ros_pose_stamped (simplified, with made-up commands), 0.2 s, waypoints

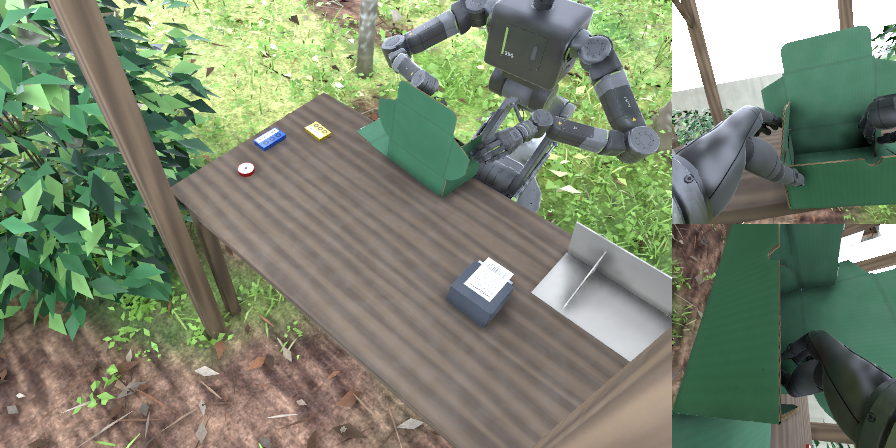R 629 -82 841, 60 -17 -78, 50 84 20, 0, tips 15 44 121, 23 56 125, 5 55 125, -13 53 122, -28 55 109. L 552 134 898, 64 -47 -61, -75 -18 -64, 84, tips 15 0 126, 20 -97 127, 4 -102 126, -13 -98 122, -28 -98 105. Base. Camera 1652 581 1898, -46 -44 -77, -69 73 -1
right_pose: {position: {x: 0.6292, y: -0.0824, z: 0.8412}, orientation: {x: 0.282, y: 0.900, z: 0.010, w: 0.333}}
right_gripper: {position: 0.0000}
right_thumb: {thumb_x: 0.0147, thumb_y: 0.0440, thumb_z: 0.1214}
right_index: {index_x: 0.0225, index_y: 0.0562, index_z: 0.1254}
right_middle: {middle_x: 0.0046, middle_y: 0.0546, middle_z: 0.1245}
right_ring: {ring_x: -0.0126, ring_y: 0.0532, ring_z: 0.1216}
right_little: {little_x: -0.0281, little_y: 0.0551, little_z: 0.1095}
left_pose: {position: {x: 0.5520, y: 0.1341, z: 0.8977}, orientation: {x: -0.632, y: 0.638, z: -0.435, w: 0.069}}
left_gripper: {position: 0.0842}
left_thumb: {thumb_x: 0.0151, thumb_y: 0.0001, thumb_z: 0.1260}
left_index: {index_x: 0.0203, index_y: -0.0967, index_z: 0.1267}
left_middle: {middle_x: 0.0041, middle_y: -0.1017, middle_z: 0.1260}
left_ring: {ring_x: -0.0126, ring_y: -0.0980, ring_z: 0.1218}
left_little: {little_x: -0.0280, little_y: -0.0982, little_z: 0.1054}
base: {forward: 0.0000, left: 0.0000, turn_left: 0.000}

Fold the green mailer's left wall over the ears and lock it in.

right_pose: {position: {x: 0.6287, y: -0.0844, z: 0.8257}, orientation: {x: 0.282, y: 0.903, z: 0.004, w: 0.324}}
right_thumb: {thumb_x: 0.0188, thumb_y: 0.0651, thumb_z: 0.1108}
right_index: {index_x: 0.0202, index_y: 0.0397, index_z: 0.1180}
right_middle: {middle_x: 0.0048, middle_y: 0.0478, middle_z: 0.1212}
right_ring: {ring_x: -0.0120, ring_y: 0.0497, ring_z: 0.1203}
right_little: {little_x: -0.0272, little_y: 0.0542, little_z: 0.1092}
left_pose: {position: {x: 0.5605, y: 0.1299, z: 0.9000}, orientation: {x: -0.617, y: 0.659, z: -0.420, w: 0.090}}
left_gripper: {position: 0.0826}
left_thumb: {thumb_x: 0.0153, thumb_y: -0.0014, thumb_z: 0.1265}
left_index: {index_x: 0.0207, index_y: -0.0965, index_z: 0.1268}
left_middle: {middle_x: 0.0041, middle_y: -0.1013, middle_z: 0.1260}
left_ring: {ring_x: -0.0127, ring_y: -0.0985, ring_z: 0.1219}
left_little: {little_x: -0.0280, little_y: -0.0980, little_z: 0.1055}
base: {forward: 0.0001, left: -0.0001, turn_left: 0.000}
